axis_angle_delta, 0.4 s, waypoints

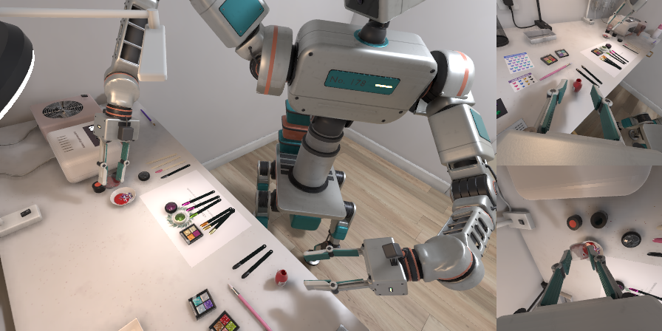R 419 -697 75, 42 -12 -90, -74 53 -42, 39. L 638 -133 87, -8 -86 -50, -100 9 0, 56. Camera 923 -325 633, -75 3 -66, -7 99 11

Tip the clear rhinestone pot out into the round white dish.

right position: -1.1 0.6 -0.2; rotation: 0.44 -0.21 -0.88 30.1; gripper: 3.3
left position: 0.0 0.0 0.0; rotation: 0.45 -0.72 0.53 0.2
